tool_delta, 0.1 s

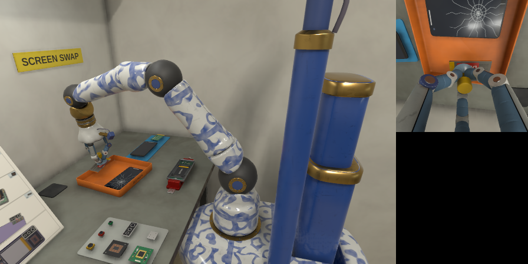R -370 420 790, 7 98 19, -79 17 -59, 6, tips 0 -8 146, 11 7 146, -10 7 146. Base. Camera 505, -1 38 93, 100 1 0

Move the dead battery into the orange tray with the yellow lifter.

R500499506499500500494t500513493i480489487m521490487 B500500500
